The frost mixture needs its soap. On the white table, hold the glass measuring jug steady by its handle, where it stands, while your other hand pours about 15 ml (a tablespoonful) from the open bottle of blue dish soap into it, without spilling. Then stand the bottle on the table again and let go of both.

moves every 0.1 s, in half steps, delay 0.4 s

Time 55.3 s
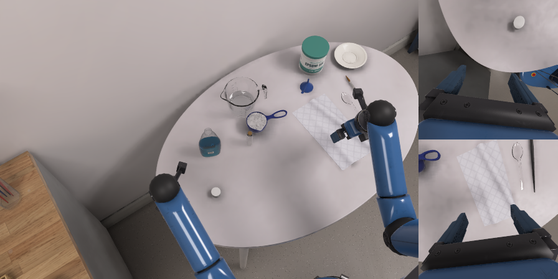C563 R594810408489596526592500539094e612782319 L459810349498599512583509446094e501773277

R429434565513462517500 L543456560550476486500
R429434565515462517500 L542452562550476484500
R429434565515462517472 L542452562552476484500
R430432563515462517500 L541452559552476486500
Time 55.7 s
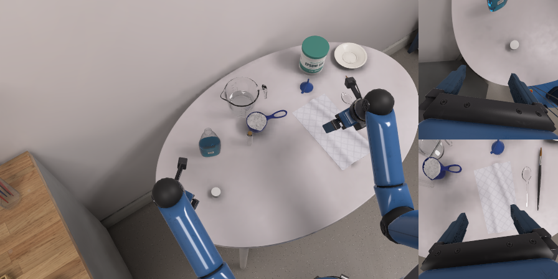C563 R585802417477593529584503554094e610780325 L464805358501594534589514458094e502775274

R430432563515462517500 L541452558552476486500
R432432563515462517500 L539450557552476484500
R432432563515464517500 L537448557552476484500
R433434560515464517500 L536450554550476486500
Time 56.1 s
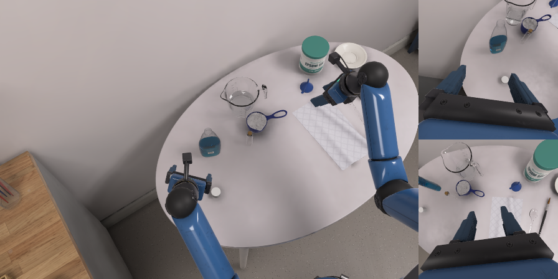C563 R569787431458586529564506577054e607773341 L474795371501574567597516481094e508779267

R443444549513468515500 L532460543541480488500
R457456538510476512500 L524468533532484492500
R477476522505488507500 L513482517519492496500
R493492507 L505494503
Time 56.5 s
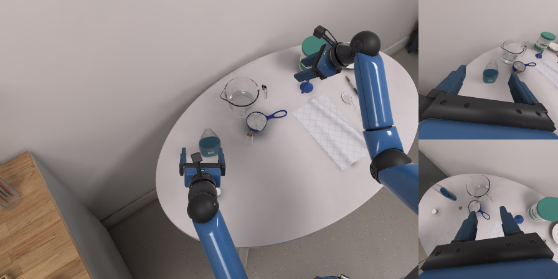C563 R554772445440576523539503592050e603761357 L482783384493544590600507504094e514781261

hold
hold
L500500500
R500506500e500508500 L500506502e500506500
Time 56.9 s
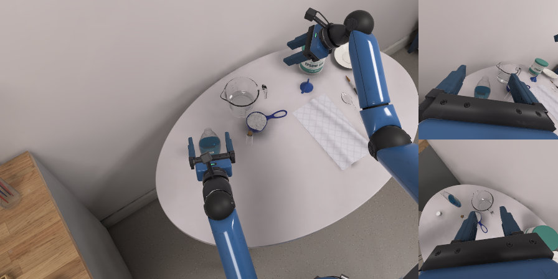C563 R546765452431571517525501597050e601749367 L486778390486526596599500514094e517782260

R500518500e500518500 L500516500e500518500
R500530498e500530500 L500528500e500530500
R500538498e500538500 L500538500e500538498
R500548500e500542498 L500548500e500542498
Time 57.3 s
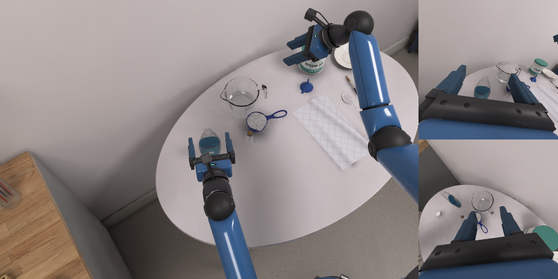C563 R546765452431571517525500597050e601749367 L486778390487526596599500514094e518782260

R500550500e500544498 L500550500e501542496
R500544500e500542500 L500544500e500540498
R500538500e500540500 L500538500e500540498
R500538500e500540500 L500538498e500540498
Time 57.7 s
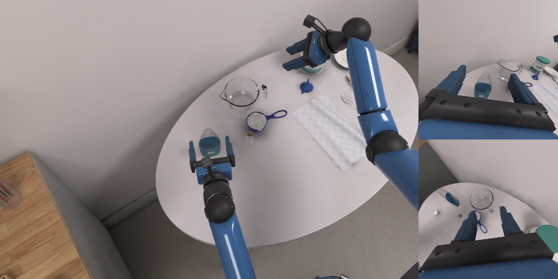C563 R546772452431571517525500597050e601755367 L486785390487526596599500514094e517788260

R500540498e500540500 L500540498e500540498
R500538498e500540500 L500538500e500540500
R500538500e500540500 L500538500e500540500
R500538500e500540502 L500538500e500540500
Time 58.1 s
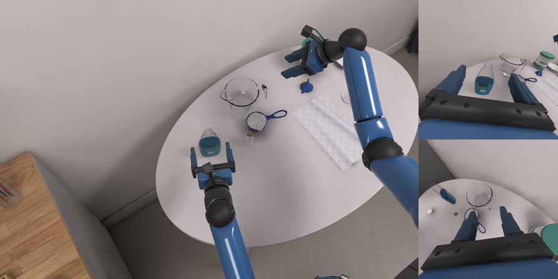C563 R546783452431571517525500597050e601765367 L486795390487526596599500514094e518797259

R500538500e500540500 L500540500e500540500
R500538500e500540500 L500538500e500540500
R500538500e500540500 L500538500e500540500
R500538500e500540500 L500538500e500540500
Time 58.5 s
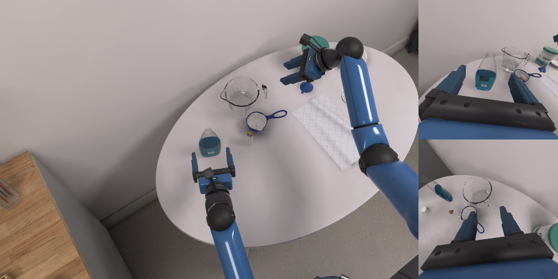C563 R546791452431571517525501597050e601774367 L486804390487526596599500514094e518806259

R500538500e500540500 L500538500e500540500
R500538498e500540500 L500538500e500540500
R500532498e500538502 L500532500e500540500
R500522500e499530504 L500520498e500534502
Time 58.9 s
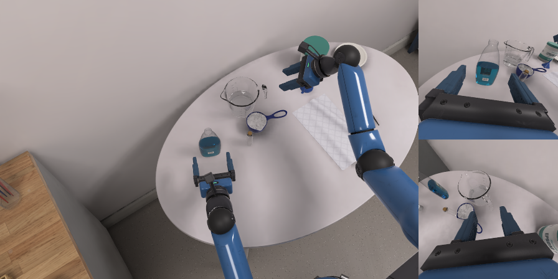C563 R546800452431571517525500597050e601782367 L486813390487526596599500514094e518815259

L500508498
hold
hold
hold
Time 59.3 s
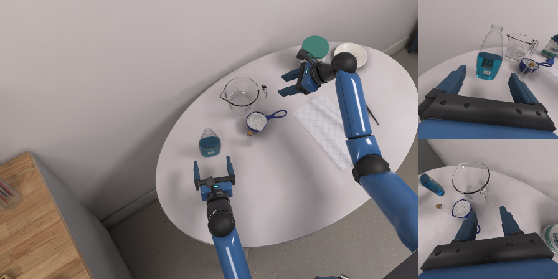C563 R546808452431571517525501597050e601791367 L486821390487526596599500514094e518824260

hold
R489516504 L498504520
R476530507502500498500 L498508540500498500500
R465540511 L495512556
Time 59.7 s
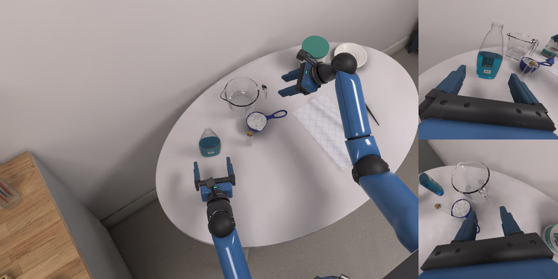C563 R546808452431571517525500597050e601793367 L486821390487526596599500514094e517826260

R460544514500502500500 L493514566
R461542512 L491512562
R467536510 L493512554
R472528506 L495512544
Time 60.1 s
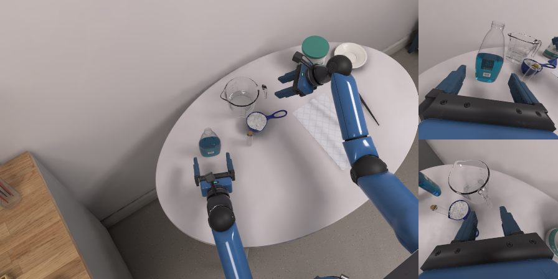C563 R542812453432571518525500597050e600793367 L486823396486526596599500515094e517824263

R478522506 L495508534
R485514505 L497506524
R489508502 L499504516
R494506501
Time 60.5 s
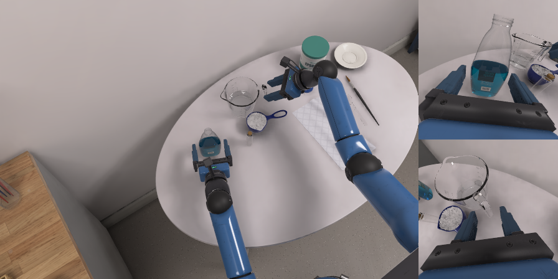C563 R534822455432571518526500597050e596790368 L484826409486526595599500515094e514820275

R498502500
hold
R502498498500500500495 L500500500500500500495
R502500500
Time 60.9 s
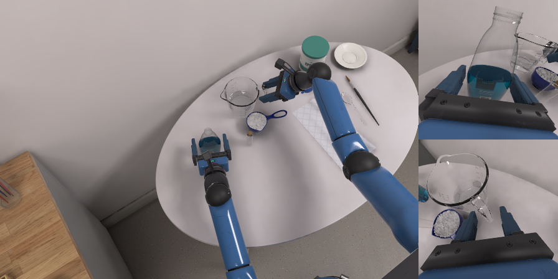C563 R531825456432571518526500597050e594788369 L483827414486526596599500515094e513817281

R500500500
R500500500500500500495
L500500498500500500495
R500498500500500500495
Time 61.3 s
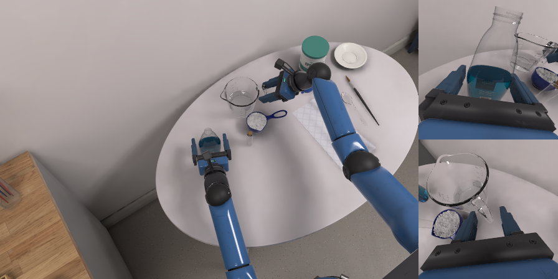C563 R531825456432571518526500597050e593788369 L483827414486526595599500515094e513817281

L500500500500500500495
R500500498500500500495
L500500500500500500495
R500500500500500500495
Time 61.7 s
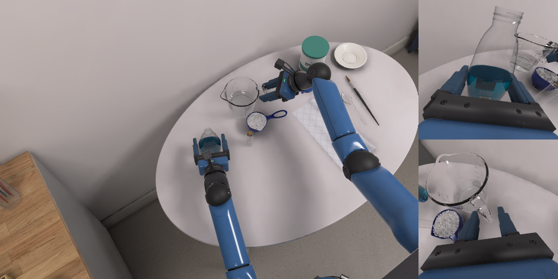C563 R531825456432571518526500597037e593788369 L483827414486526595599500515084e513817281

L500500498500500500495
R500498500500500500495
hold
R500498500500500500495
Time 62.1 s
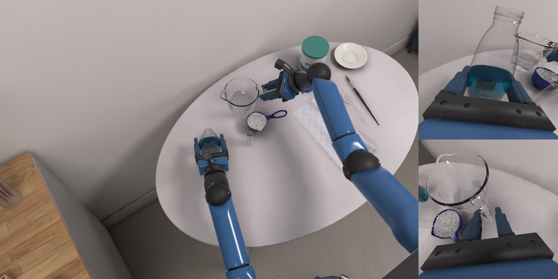C563 R531825456432571518526500597027e594788369 L483827414486526595599500515077e513817281

hold
R500500500500500500495
hold
hold
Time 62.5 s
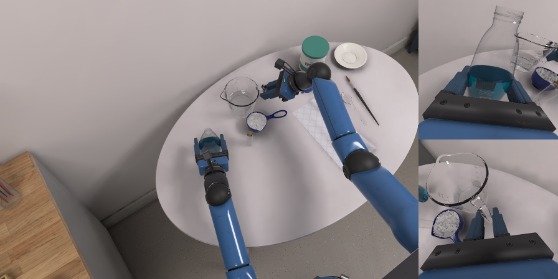C563 R531825456432571518526500597022e593788369 L483827414486526596599500515077e513817281

hold
hold
L500484500500500502490
L500468502497500504500
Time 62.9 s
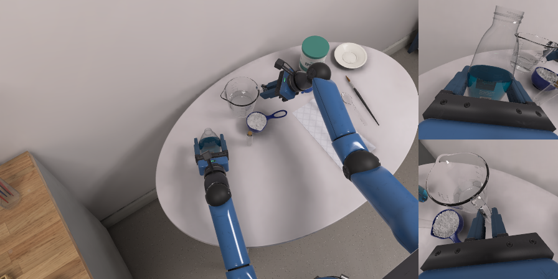C563 R531825456432571519526499597018e593788369 L483827414486526595599500515077e513817281

L500458508494500509500
L499460514490502516500
L500470518485502521500
L500482520480502527500
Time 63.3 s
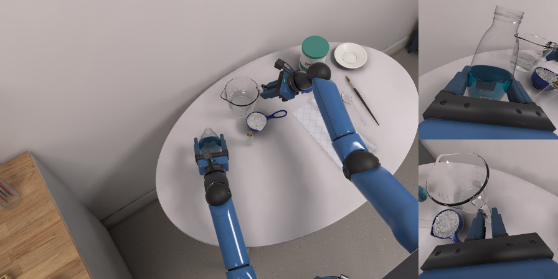C563 R531825456432571519526499597018e593788369 L483825414486527595599501515077e513817281

L498488522480502529500
L499488522480502529500
L499488522479502530500
L498488522479502530500
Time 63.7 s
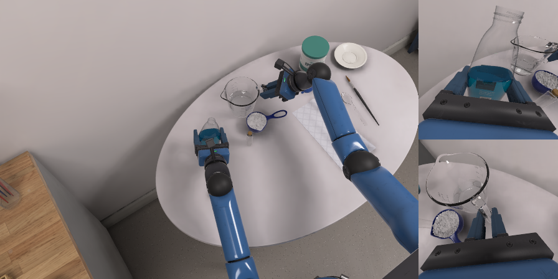C563 R531825456432571519526499597018e593788369 L483819416483532593598513513076e512814285

L499488522480502529500
L499488522480502529500
L498488522477502530500
L498486520477502530500
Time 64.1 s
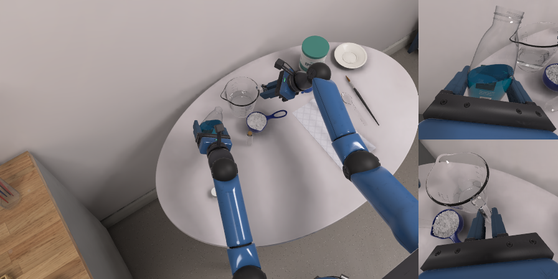C563 R531825456432571519526499597018e593788369 L483816422475543587592539507076e513809293

L500486520480502529500
L498488522480502529500
L498486522480502529500
L498486522480502529500
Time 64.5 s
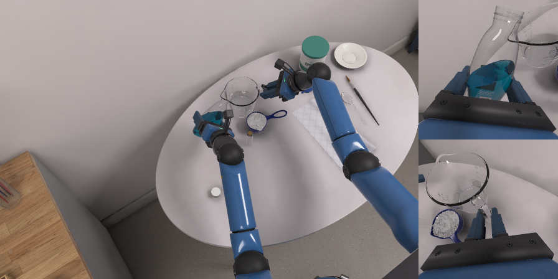C563 R531825456432571519526499597018e593788369 L482814427466550580581559497076e514801302

L498486522480502529500
L500486520480502529500
L499486516483502525500
L500488512486502518500
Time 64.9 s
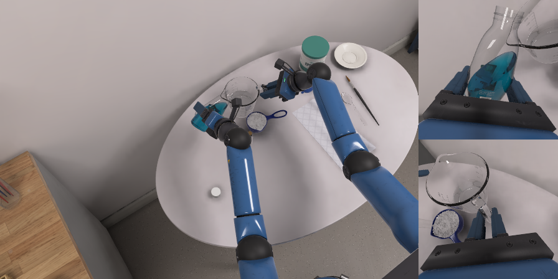C563 R531825456432571519526499597018e593788369 L481812432456554572566574485076e516792310

L501492506492500511500
L500496502499500504500
hold
hold
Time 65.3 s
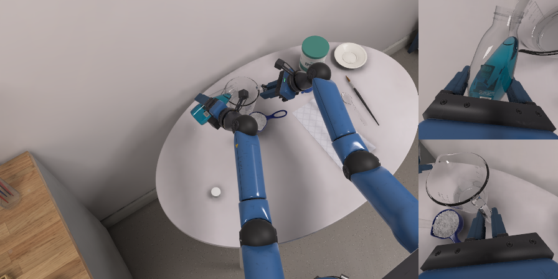C563 R531825456432571519526499597018e593788369 L481810436447554566551582474076e518780318

hold
hold
hold
hold
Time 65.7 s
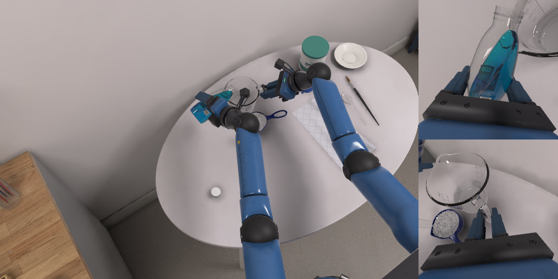C563 R531825456432571519526499597018e593788369 L481809437445553564547583472076e519777320

hold
hold
hold
hold
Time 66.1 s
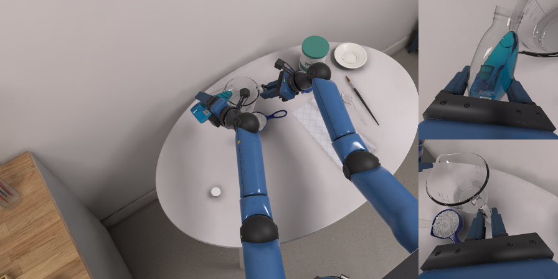C563 R531825456432571519526499597018e593788369 L481809437445553564547583472076e519777320

hold
hold
hold
hold
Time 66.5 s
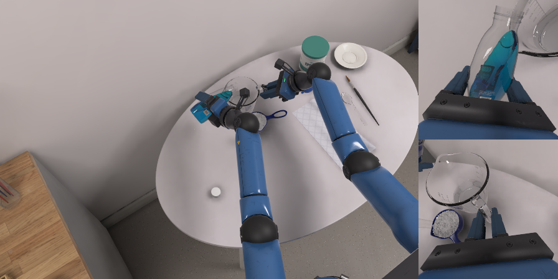C563 R531825456432571519526499597018e593788369 L481809437445553564547583472076e519777320

hold
hold
hold
hold
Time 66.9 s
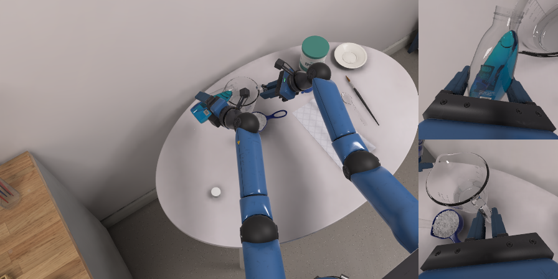C563 R531825456432571519526499597018e593788369 L481809437445553564547583472076e519777320

hold
hold
hold
hold
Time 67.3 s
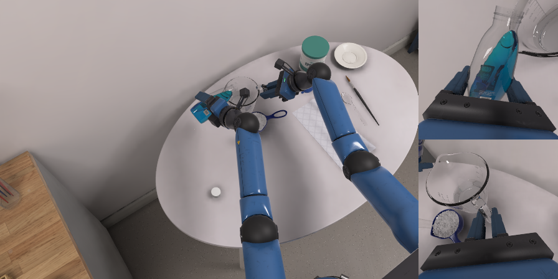C563 R531825456432571519526499597018e593788369 L481809437445553564547583472076e519777320

hold
hold
hold
hold
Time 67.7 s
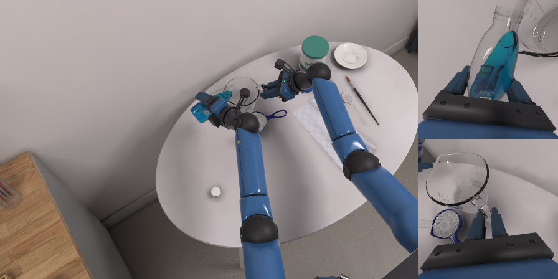C563 R531825456432571519526499597018e593788369 L481809437445553564547583472076e519777320

hold
hold
hold
hold
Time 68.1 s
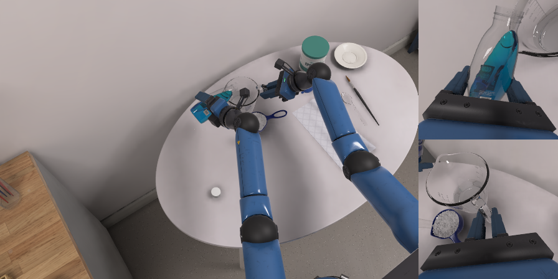C563 R531825456432571519526499597018e593788369 L481809437445553564547583472076e519777320

hold
hold
hold
hold
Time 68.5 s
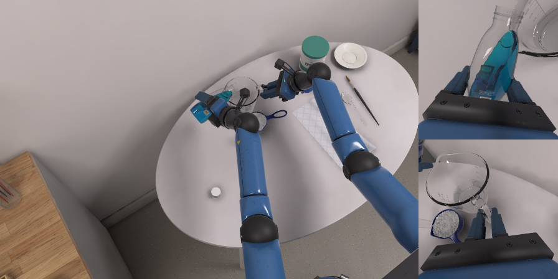C563 R531825456432571519526499597018e593788369 L481809437445553564547583472076e519777320

hold
hold
hold
hold
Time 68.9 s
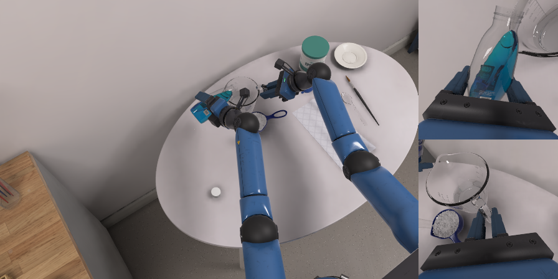C563 R531825456432571519526499597018e593788369 L481809437445553564547583472076e519777320

hold
hold
hold
hold
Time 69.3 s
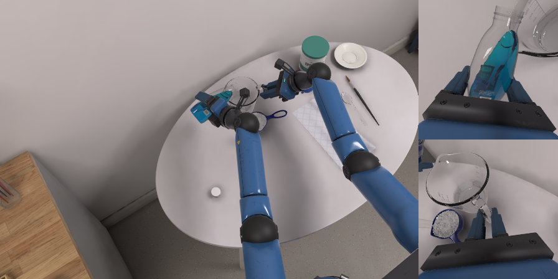C563 R531825456432571519526499597018e593788369 L481809437445553564547583472076e519777320

hold
hold
hold
hold
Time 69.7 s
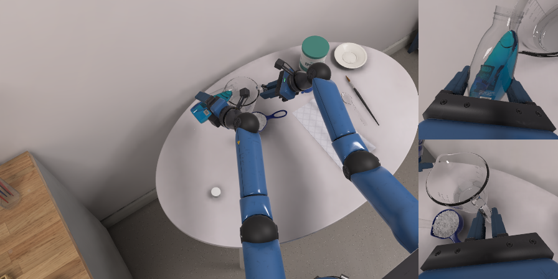C563 R531825456432571519526499597018e593788369 L481809437445553564547583472076e519777320

hold
hold
hold
hold
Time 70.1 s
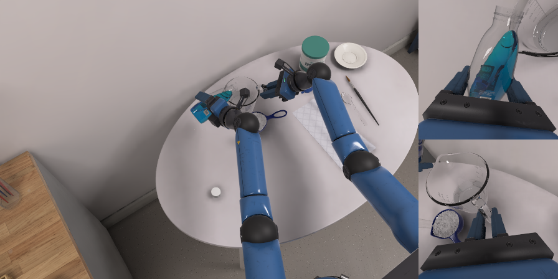C563 R531825456432571519526499597018e593788369 L481809437445553564547583472076e519777320

hold
hold
hold
hold
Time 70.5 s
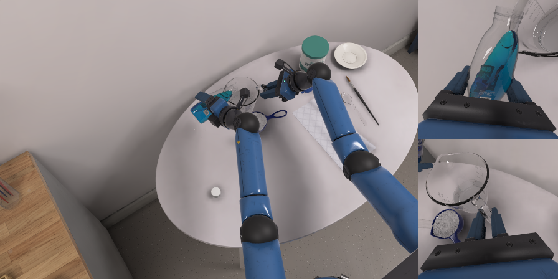C563 R531825456432571519526499597018e593788369 L481809437445553564547583472076e519777320

hold
hold
hold
hold
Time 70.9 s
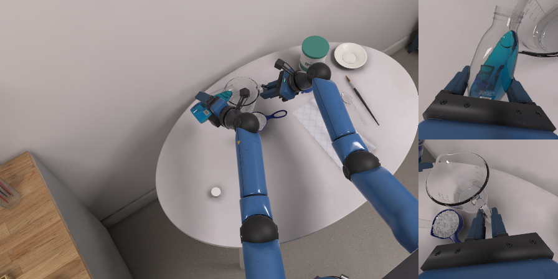C563 R531825456432571519526499597018e593788369 L481809437445553564547583472076e519777320

hold
hold
hold
hold
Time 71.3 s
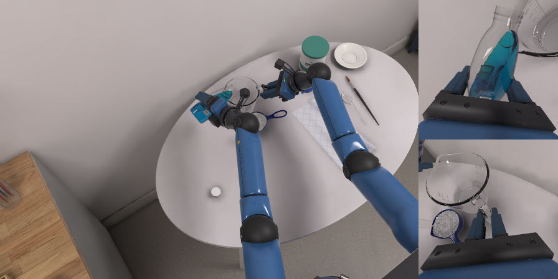C563 R531825456432571519526499597018e593788369 L481809437445553564547583472076e519777320

hold
hold
hold
hold
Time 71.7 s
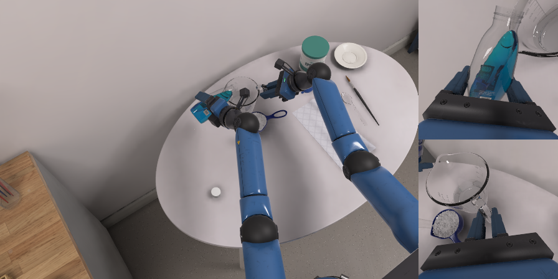C563 R531825456432571519526499597018e593788369 L481809437445553564547583472076e519777320

hold
hold
hold
hold
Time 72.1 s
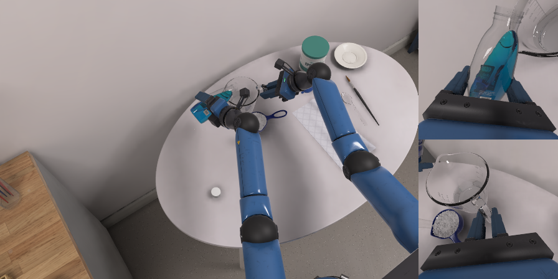C563 R531825456432571519526499597018e593788369 L481809437445553564547583472076e519777320

hold
hold
hold
hold
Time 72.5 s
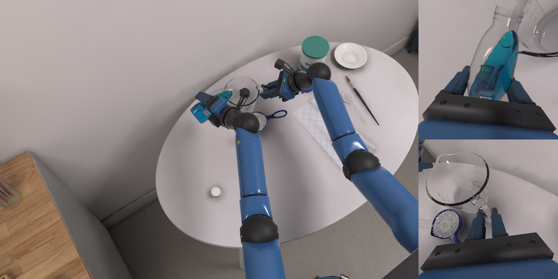C563 R531825456432571519526499597018e593788369 L481809437445553564547583472076e519777320

hold
hold
hold
hold
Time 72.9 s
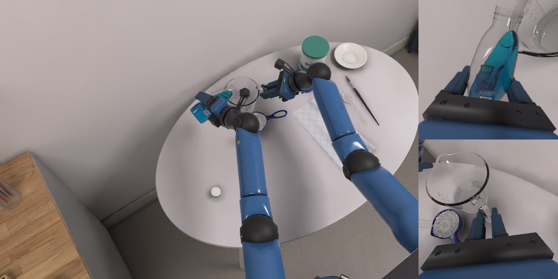C563 R531825456432571519526499597018e593788369 L481809437445553564547583472076e519777320

L500494498494500507500
L498490498489500514500
L498490498489500516500
L498492498489500514500
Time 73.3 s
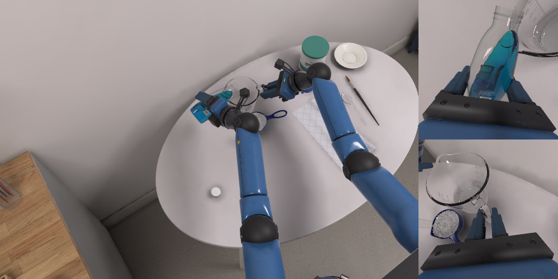C563 R531825456432571519526499597018e593788369 L481809437445553564547583472076e519777320

L498492498494500509500
hold
hold
hold
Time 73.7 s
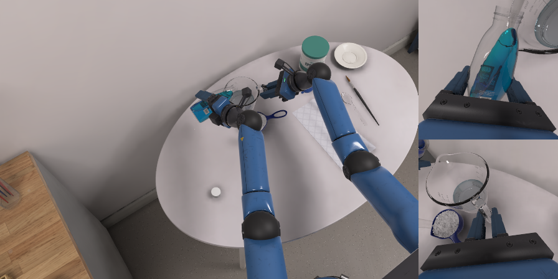C563 R531825456432571519526499597018e593788369 L480808437440552560539585466076e520774321

hold
hold
hold
hold
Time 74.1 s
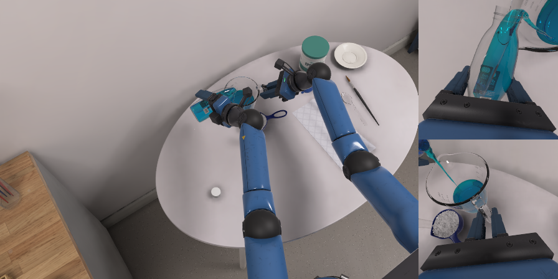C563 R531825456432571519526499597018e593788369 L480807437438551560537586464076e520772322

hold
hold
hold
hold
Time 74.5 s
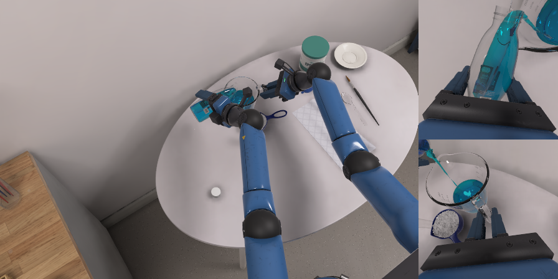C563 R531825456432571519526499597018e593788369 L480807437438551560537586464076e520772322

hold
hold
hold
hold
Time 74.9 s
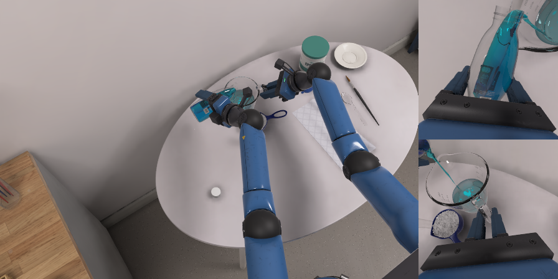C563 R531825456432571519526499597018e593788369 L480807437438551560537586464076e520772322

hold
hold
hold
hold
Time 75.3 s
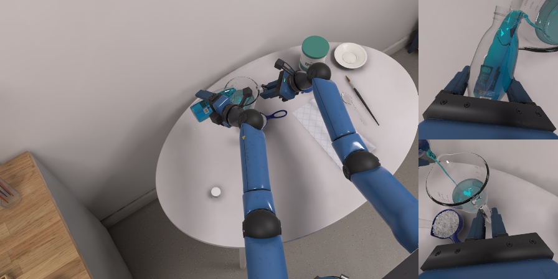C563 R531825456432571519526499597018e593788369 L480807437438551560537586464076e520772322

hold
hold
hold
hold
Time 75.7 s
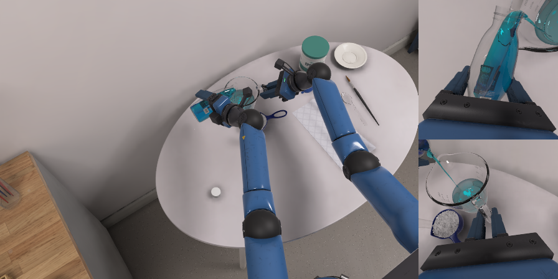C563 R531825456432571519526499597018e593788369 L480807437438551560537586464076e520772322

hold
L500498500500500502500
hold
hold
